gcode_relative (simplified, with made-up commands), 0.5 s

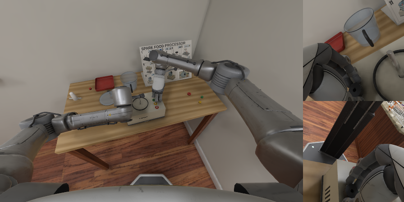R 601 -48 123, -2 0 -100, -97 23 2, 24, tips 15 29 134, 25 69 136, 7 69 135, -11 44 71. L 547 152 124, 1 1 -100, -91 -42 -1, 24, tips 15 -29 134, 26 -70 135, 7 -71 135, -11 -44 71. Base. Head 0 52. Camera 132 1 687, 62 0 -79, 0 -100 0

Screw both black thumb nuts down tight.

T1 G91 G1 X0.2 Y0.4 Z-0.4 A-0.4 B-0.4 C-35.1 S2.8
T1 M100 (thumb) 1.6 24.1 -9.4
T1 M100 (index) -2.1 -14.0 -4.8
T1 M100 (middle) -1.0 -11.7 -6.0
T1 M100 (ring) 0.0 -0.3 -4.0
T2 G91 G1 X-0.4 Y-0.5 Z0.1 A0.1 B0.0 C-34.7 S2.0
T2 M100 (thumb) 2.5 -29.0 -10.5
T2 M100 (index) -1.9 16.0 -4.2
T2 M100 (middle) -1.0 13.2 -5.0
T2 M100 (ring) 0.0 0.1 -5.1
